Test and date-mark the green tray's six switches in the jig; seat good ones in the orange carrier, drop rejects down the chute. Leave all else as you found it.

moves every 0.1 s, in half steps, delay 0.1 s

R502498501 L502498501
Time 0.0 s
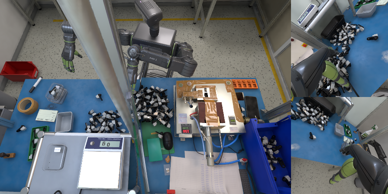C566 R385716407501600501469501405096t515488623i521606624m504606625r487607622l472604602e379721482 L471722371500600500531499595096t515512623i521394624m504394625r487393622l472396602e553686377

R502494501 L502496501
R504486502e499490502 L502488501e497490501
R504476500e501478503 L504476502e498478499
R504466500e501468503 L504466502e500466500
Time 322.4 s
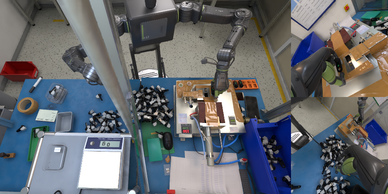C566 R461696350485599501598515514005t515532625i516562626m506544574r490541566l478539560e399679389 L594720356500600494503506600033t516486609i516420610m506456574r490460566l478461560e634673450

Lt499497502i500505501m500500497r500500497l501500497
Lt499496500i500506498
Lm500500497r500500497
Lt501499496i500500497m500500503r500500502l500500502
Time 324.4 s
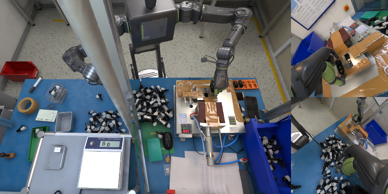C566 R461696350485599501598515514005t515532625i516562626m506544574r490541566l478539560e399679389 L594720359500600494503506600041t515491616i515415618m506456575r490460566l479461559e635673452

hold
hold
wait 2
L501498503503498499500
L500496504504496500500
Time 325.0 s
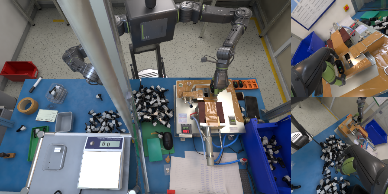C566 R461696350485599501598515514005t515532625i516562626m506544574r490541566l478539560e399679389 L594720359500600494503506600041t515491616i515415618m506456575r490460566l479461559e635673452

L498496504504494500500
L498496504504494500500
L498498504506496501500
L498496504506496501500
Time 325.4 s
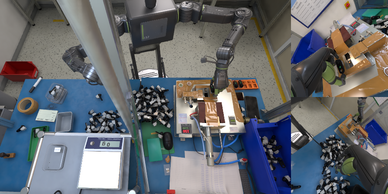C566 R461696350485599501598515514005t515532625i516562626m506544574r490541566l478539560e399679389 L594720359500600498499502600041t515491616i515415618m506456575r490460566l479461559e635672450

L500496504507496499500
L501496503504496500500
L499498502504496500500
L498498504504496500500
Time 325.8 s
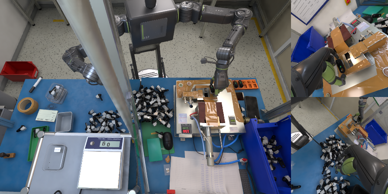C566 R461696350485599501598515514005t515532625i516562626m506544574r490541566l478539560e399679389 L594720359500600503495497600041t515491616i515415618m506456575r490460566l479461559e634672448

hold
hold
hold
Lt500495493i500505493
hold
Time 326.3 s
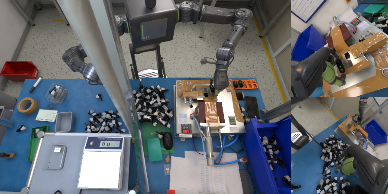C566 R461696350485599501598515514005t515532625i516562626m506544574r490541566l478539560e399679389 L594720360500600504494496600041t515491616i515415617m506456575r490460566l479461559e634671448

Lt501495493i501504493
Lt501496495i501504495
Lt500499502i500502501m500500499
Lt499497503i500504502m500500497r500499498l500500498
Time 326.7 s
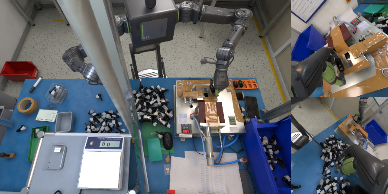C566 R461696350485599501598515514005t515532625i516562626m506544574r490541566l478539560e399679389 L594720360500600504494496600032t516485608i516420609m506456575r490460566l479461559e634671448

Lt499495502i500507501r500500497l501500497
Lt500493500i501507499m500500497
Lm500500497r500500497l501499497
Lm500500497r500500497
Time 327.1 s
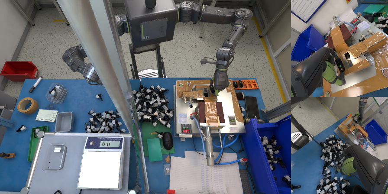C566 R461696350485599501598515514005t515532625i516562626m506544574r490541566l478539560e399679389 L594720360500600504494496600032t515486611i515421611m507456571r490460563l479461556e634671448

Lt501494499m500500497l501499498
Lm500500497r500500497l500500498
hold
Lt500497499i500503499m500500499r500500499
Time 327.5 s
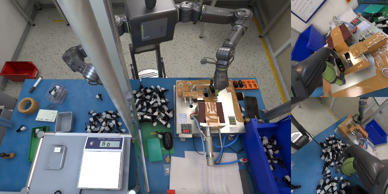C566 R461696350485599501598515514005t515532625i516562626m506544574r490541566l478539560e399679389 L594720360500600504494496600032t515485611i515421611m507456567r490460560l479460554e634671448

Lt499500500i500501500m500500502r500500501l500500501
Lt500502503i500498504m500500502
Lt500503506i500497506
Lt500502505r500500501
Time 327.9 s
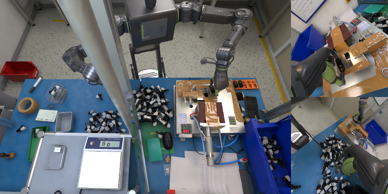C566 R461696350485599501598515514005t515532625i516562626m506544574r490541566l478539560e399679389 L594720360500600504494496600035t515487612i515420614m507456569r490460560l478460554e634671448

Li500498503m500500501r500500501l501500501
Lt500502501i500498501m500500503r500500502l501501502
Lm500500504r500499504l501501503
Lm500500504
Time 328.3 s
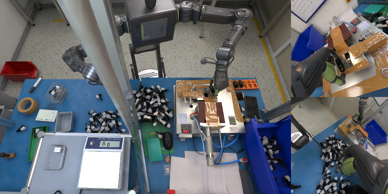C566 R461696350485599501598515514005t515532625i516562626m506544574r490541566l478539560e399679389 L594720360500600504494496600038t515490617i515417618m507456570r490460562l479461556e634671448

Li500499500r500500502l500500502
L501498503500498500500r500500502l500500502
L499498502500496500500m500500501
L499496502500496500500
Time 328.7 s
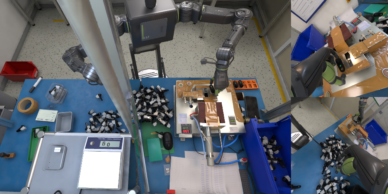C566 R461696350485599501598515514005t515532625i516562626m506544574r490541566l478539560e399679389 L594720360500600504493496600040t515491617i515416618m506456574r491460565l479461559e634671448

L499496502500494500500t500501500
L497498501500494500500
L497498501500494500500
L499498502500494500500e496490494
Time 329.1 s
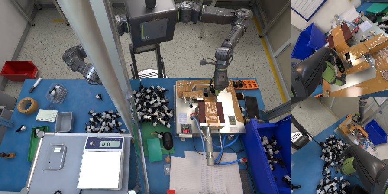C566 R461696350485599501598515514005t515532625i516562626m506544574r490541566l478539560e399679389 L594719360500600505488495599040t515491617i515416618m506456574r490460566l479461559e633671447

L499498502500494500500
L499498502500494500500
L499498502500496500500
L499498502500496500500
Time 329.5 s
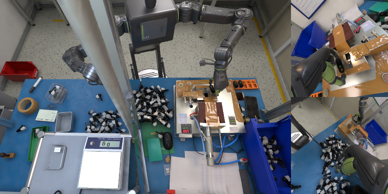C566 R461696350485599501598515514005t515532625i516562626m506544574r490541566l478539560e399679389 L594719360499600505485495599041t515491617i515416618m506456574r490460566l479461559e633670446

hold
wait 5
Lt500495492i500504492
hold
Lt500496493i500504493
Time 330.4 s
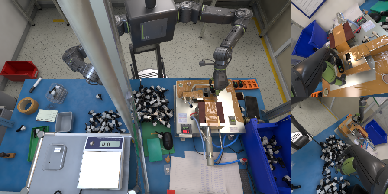C566 R461696350485599501598515514005t515532625i516562626m506544574r490541566l478539560e399679389 L594719359499600505483495598036t515488613i515419614m506456574r490460566l479461559e633670446

Lt500499499i500500501
Lt500498502i500503501m500500499
Lt500495502i501506501m500500497r500500497l500500498
Lt500493501i501508499l501500497
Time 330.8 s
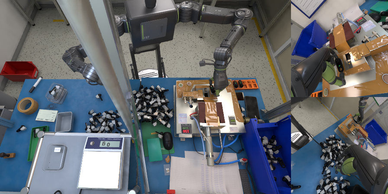C566 R461696350485599501598515514005t515532625i516562626m506544574r490541566l478539560e399679389 L594719359499600505483495598034t515487610i515419612m506456574r490460566l479461559e633670446

Lm500500497
Lt501493499i501507498m500500497r500500497l501499497
Lm500500497
Lm500500497r499500497l500500498
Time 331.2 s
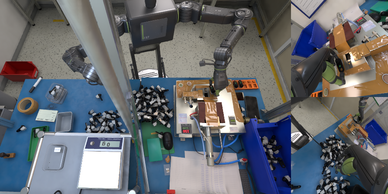C566 R461696350485599501598515514005t515532625i516562626m506544574r490541566l478539560e399679389 L594719359499600505483495598032t515486612i515421612m507456570r491460562l479461556e633670446

Lm500500497r499500497l500500498
hold
L501490503m500500497r500499497l500499498
L503476504
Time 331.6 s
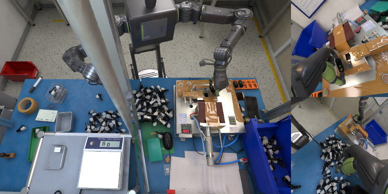C566 R461696350485599501598515514005t515532625i516562626m506544574r490541566l478539560e399679389 L594719359499600505483495598032t516486611i515421611m507456567r490460559l479460553e633670446

L520472510500502500500m500500497
L546482520500504500500i501506499m500499498r500499499l500499499
L570490530499506502500
L587496536498506504500
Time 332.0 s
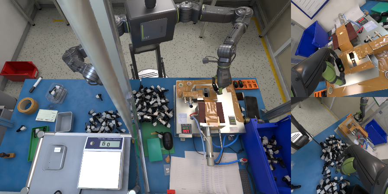C566 R461696350485599501598515514005t515532625i516562626m506544574r490541566l478539560e399679389 L599715361500600505485495599032t516486611i515421611m507456563r490459557l479459552e634669450

L593500537499506502500r500499499l500499499
L595500537499506502500
L594498535497506501500
L592498536497506501500
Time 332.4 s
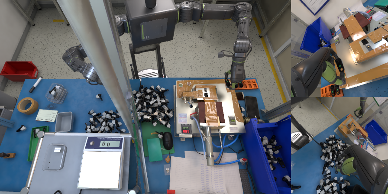C566 R461696350485599501598515514005t515532625i516562626m506544574r490541566l478539560e399679389 L621715369497600504490496599033t516486611i516421611m507455563r490458556l478458551e638674467

L592500536499506502500
L592500536500506500500
L589506537500506500500
L585514535500506500500
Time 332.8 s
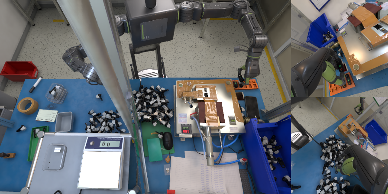C566 R461696350485599501598515514005t515532625i516562626m506544574r490541566l478539560e399679389 L639715375496600503494497600033t516486611i516421611m507455563r490458556l478458551e638676473

L578526531497506501500
L567540526
L556552523500504500500e498504499
L540562517e500504496
